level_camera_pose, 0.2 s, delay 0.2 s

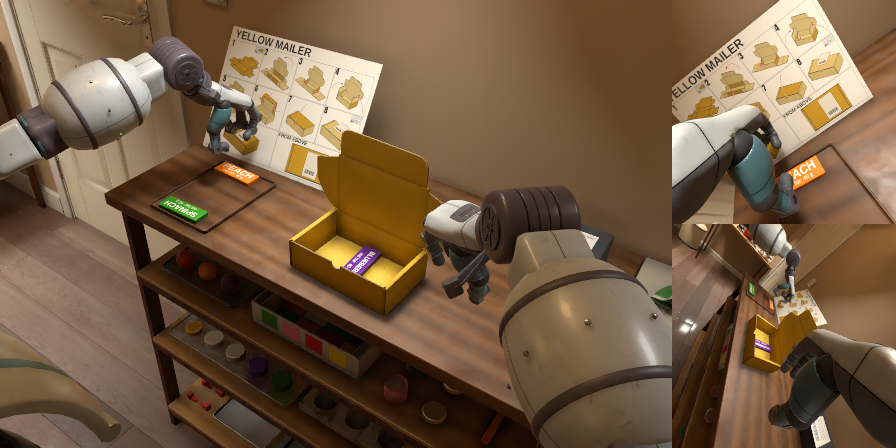R 182 592 690, 21 94 27, -46 -15 88, 62, tips 21 17 154, 30 99 155, 6 99 155. L -220 696 1243, -1 100 0, -61 0 -79, 29, tips 24 -24 133, 25 -93 135, 8 -54 92. Base. Camera 1624, 0 59 81, 100 -1 0
R546648422521594527454485588062t500500500i500500500m500500500 L445674561499600500439500421029t500500500i500500500m500500500 B500500500

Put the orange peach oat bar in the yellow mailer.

L445683561499600500439500421029
